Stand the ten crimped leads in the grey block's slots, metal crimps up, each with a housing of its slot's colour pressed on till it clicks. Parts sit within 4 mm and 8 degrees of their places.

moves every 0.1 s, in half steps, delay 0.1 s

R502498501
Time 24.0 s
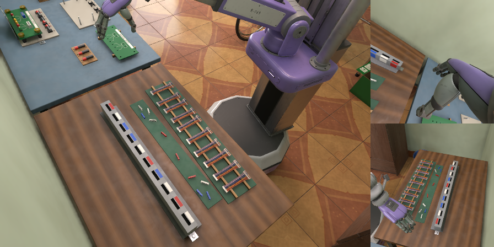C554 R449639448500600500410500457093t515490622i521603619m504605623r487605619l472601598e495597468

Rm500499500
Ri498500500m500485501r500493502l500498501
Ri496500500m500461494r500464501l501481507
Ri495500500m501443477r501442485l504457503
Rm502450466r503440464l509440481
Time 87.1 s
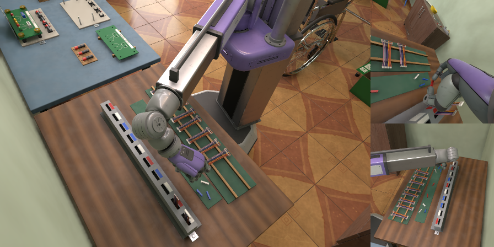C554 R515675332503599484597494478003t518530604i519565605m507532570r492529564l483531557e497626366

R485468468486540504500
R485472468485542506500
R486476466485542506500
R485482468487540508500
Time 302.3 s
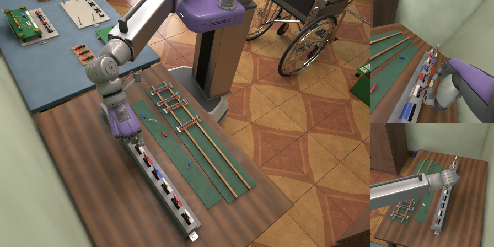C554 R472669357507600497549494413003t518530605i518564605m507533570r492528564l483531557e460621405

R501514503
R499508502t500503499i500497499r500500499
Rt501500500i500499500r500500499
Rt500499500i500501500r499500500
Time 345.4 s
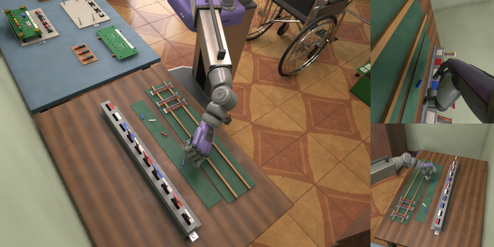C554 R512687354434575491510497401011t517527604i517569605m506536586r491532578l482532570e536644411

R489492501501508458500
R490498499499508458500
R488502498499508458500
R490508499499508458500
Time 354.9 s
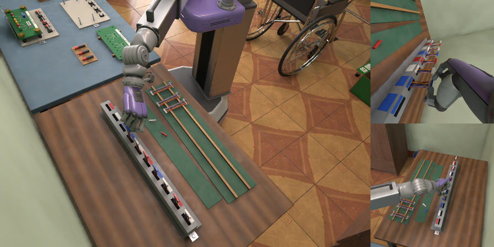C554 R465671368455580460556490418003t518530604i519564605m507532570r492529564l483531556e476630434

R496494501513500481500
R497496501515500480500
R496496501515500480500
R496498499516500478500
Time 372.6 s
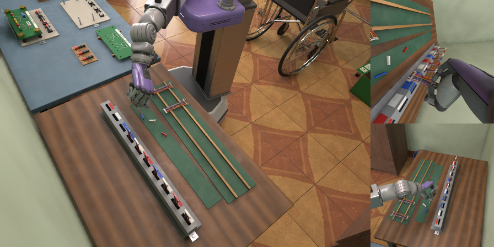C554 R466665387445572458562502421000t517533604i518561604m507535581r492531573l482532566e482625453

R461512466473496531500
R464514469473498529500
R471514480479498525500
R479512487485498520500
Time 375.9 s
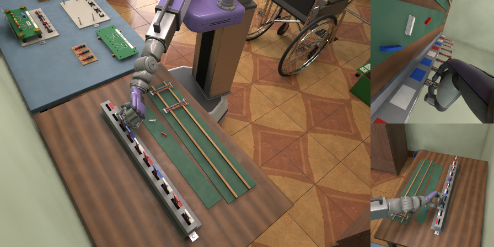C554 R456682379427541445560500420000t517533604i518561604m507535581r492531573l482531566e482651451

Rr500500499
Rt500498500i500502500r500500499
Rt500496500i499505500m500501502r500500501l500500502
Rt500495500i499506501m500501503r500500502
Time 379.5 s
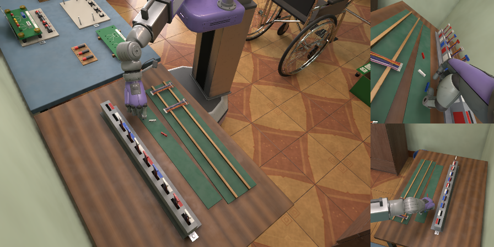C554 R471692401501600496524496403010t517527604i517568606m507537586r491531578l482532570e470640452

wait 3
R499510502500496500500
R499520502500494500500
R499526502
R499522502
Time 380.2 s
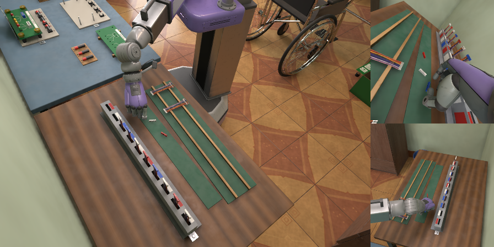C554 R471694401501600496526496404010t517527604i517568606m507537586r491531578l482532570e470641452

R499514502
R499506502
hold
hold
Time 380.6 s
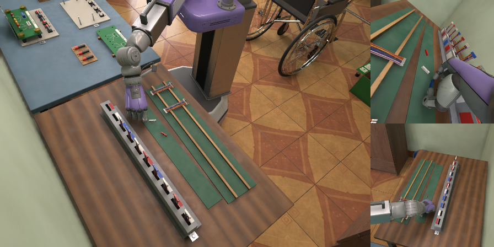C554 R471698401501600496527496404010t517527604i517568606m507537586r491531578l482532570e469644451

Rt500503500i500496499
Rt500501500i500498499
Rt500503499i500496498m500499497r500499496l501500498
Rt500502500i500498500m499500500r500500499l500500501
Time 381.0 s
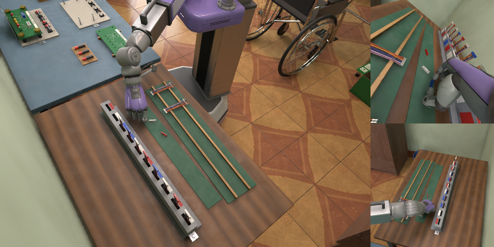C554 R471698401501600496527496404008t517528604i518566605m507537586r491531578l482532570e470644451

Rt500499500i500499500l500500501
Rt500502499i500497499m500499499r500500498l501500499
Rm501498496r500499496l501500497
Rr500499496l502499496
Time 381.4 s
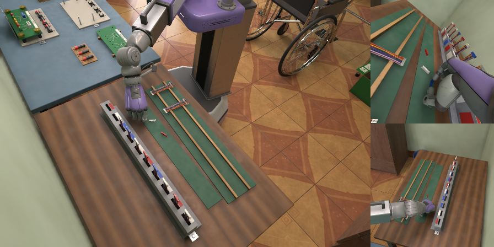C554 R471698401501600496527496404006t517529603i518564604m506536586r491531577l482532570e470644451

R500496500t500503499m500498496r500499496l501499496
Rt500502499m500498496r500499496l501499496
Ri501496499m500499496r500499496l501500497
R501498503m500499497r500499496
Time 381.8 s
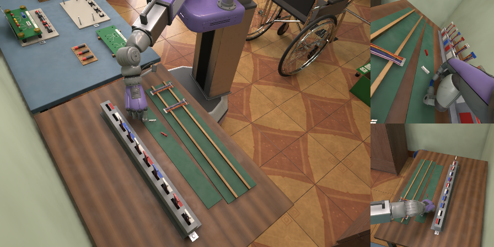C554 R471698401501600496527496404004t517530604i518565605m507534581r492530573l483531565e469644451

Rm500500497r500499496l501501499
hold
hold
R499494502t500504498i501494497m500500499r500500497l501500500
R499488502t500506498i501492496m500500497l501500499
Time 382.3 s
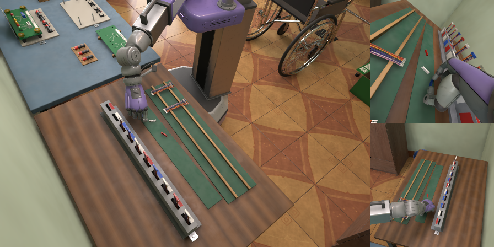C554 R471698401501600496527496404003t518530604i518565605m507533576r492529569l483531561e470644451

R499474502m500499496r500500496l501500498
R500460500497498501500t500507497i501491495m500499496r500500496l500500498
R497444495496494507500i502491496m500500497r500500496l500500498
R495430490494490513500i502492496
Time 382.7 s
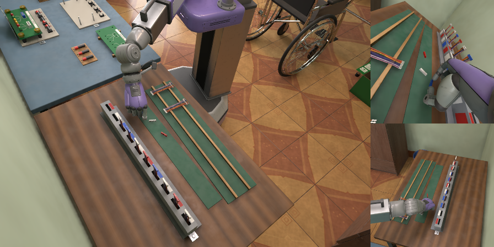C554 R471694401501600496527496404003t517530604i518565605m507532573r492529567l483531559e470641452

R490416480492488516500
R484412467489486520500
R477416456489484521500t501506497m500500499r500500498l501500500
R472426451489482521500i501493496
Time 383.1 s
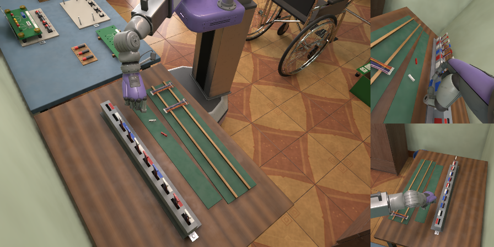C554 R469679396491599490535494406003t517530604i519565605m507533571r492529565l483531557e470629449

R468444451487484521500
R467460453487484521500
R468478458487486519500
R470490463488486517500
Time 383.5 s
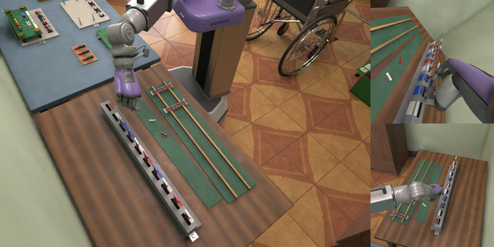C554 R463667386479596481546493412003t518530604i519564605m507533570r492529564l483531557e467620442

R475500475489488513500
R482504484490490511500
R490504492
hold
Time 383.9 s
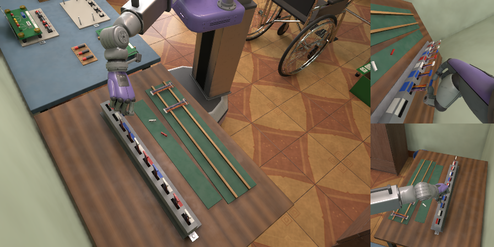C554 R458667380471592473554492416003t518530604i519564605m507533570r492529564l483531557e464621439

hold
hold
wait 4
R514498515503504497500
R527502528507508492500
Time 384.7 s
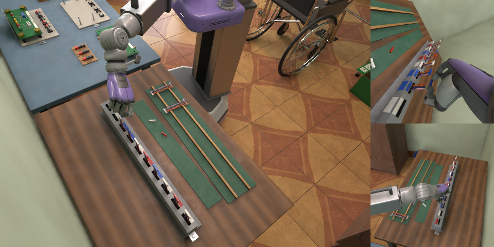C554 R457667379471591471555491417003t518530604i519564605m507533570r492529564l483531557e464622439

R538516544511514485500
R539534553513518479500
R537554559514520477500
R532568561514520477500
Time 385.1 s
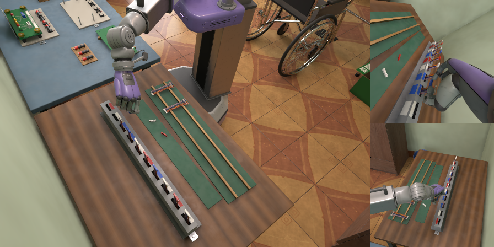C554 R464670387477595479547492412003t518530604i519564605m507533570r492529564l483531557e468623443

R524572554514518477500
R517570544513516479500
R511564531511514480500
R507556523508514484500
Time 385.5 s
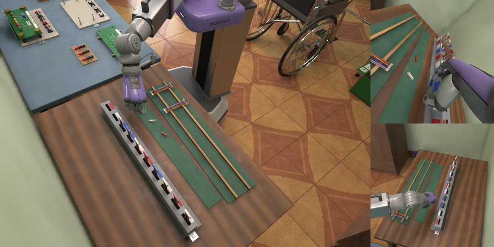C554 R469684397489599490535494406003t518530604i519564605m507533570r492529564l483531557e471633450

R503544516507512485500
R501534509506510487500
R501518504
hold
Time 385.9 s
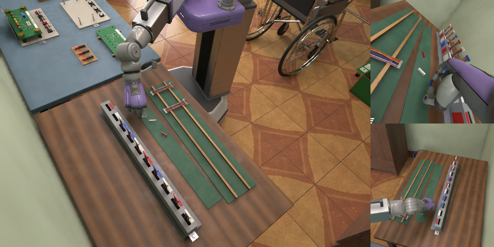C554 R470694400499600495526496404003t518530604i519564605m507533570r492529564l483531557e470641452

hold
hold
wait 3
R500504500
R500510500
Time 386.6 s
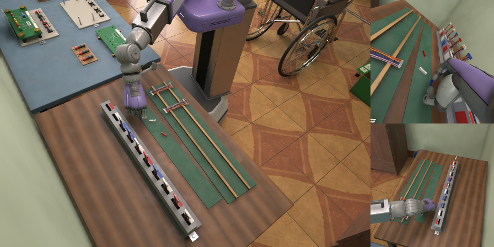C554 R471695401500600496526496403003t518530604i519564605m507533570r492529564l483531557e470642452

R499512502
R499508502
R499504502
Rt499505498i500495498
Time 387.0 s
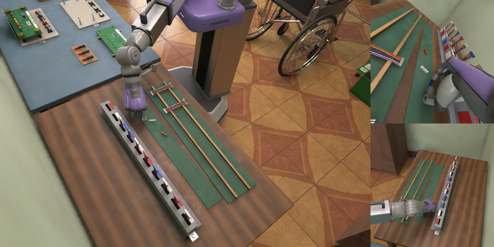C554 R470697400500600496526496403003t518530604i519564605m507533570r492529564l483531557e469644451

Rt500502499i500498499r500500499
Rt500499500i500501500r500500501
Rr499500500
Rt500498500i500501500r500500499
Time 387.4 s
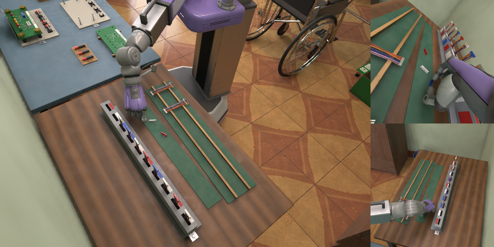C554 R471698400500600496526496403003t518530604i518565605m507533570r493529565l483531557e469644451

Rt500496500i500504500m500501507r500500503l500500505
Rt500497500i499503500m500501511r500501507
Rm500502511r499501505l499501509
Rm499503508r499500503l500501505
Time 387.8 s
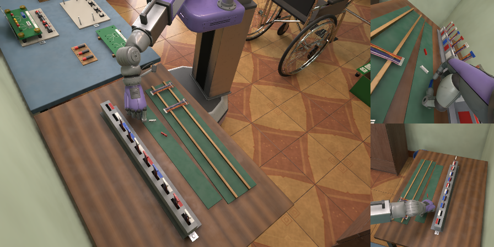C554 R470697400500600496526496403009t518526604i518568605m507533578r492529570l483531561e469644451

R501492503m499502506r499501503
R501486503m500501503r500501503l500501502
R499474502m500501503r500501503l500501502
R499466502r500501503l500501502
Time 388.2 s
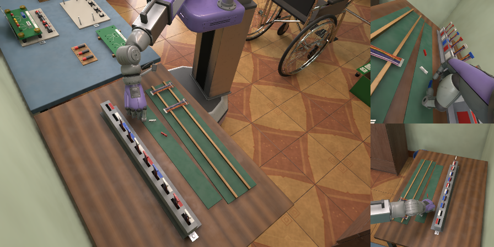C554 R471696400500600496526496403010t518526604i518568605m506535585r492530574l482532565e470643451

R499474502r500501504l500500505
Rl500500504
Rl500500503
hold
hold
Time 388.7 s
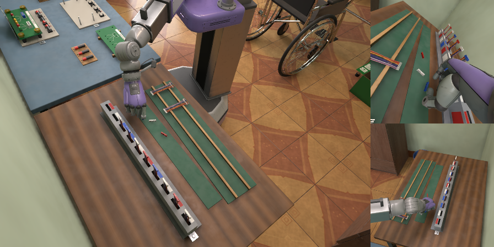C554 R471692400500600496526496403011t518526604i518568605m506536586r492531579l482532570e470639451

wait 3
R502510501501498498500
R504522501499496497500
R502526501
R501522503
R499514502500498500500
